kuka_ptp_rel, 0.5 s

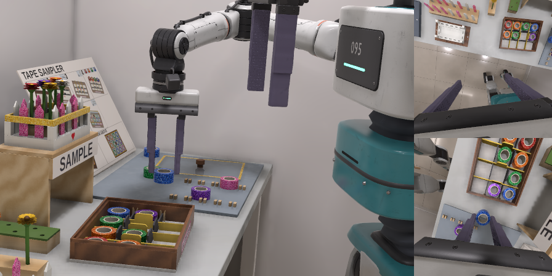R joints 102 51 -107 106 95 -81 -30, 446 -248 101, -1 -1 -100, 99 -12 -1, 42. L joints 137 46 -103 112 -52 98 -114, 345 187 336, 0 0 -100, 0 -100 0, 128. Torso joints 399. Camera 557 1064 458, -15 -97 -21, -99 14 6

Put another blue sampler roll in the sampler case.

R: PTP_REL {A1 -3.85, A2 -19.41, A3 1.49, A4 -13.07, A5 1.52, A6 1.81, A7 11.03}
R: GRIP(36.0)
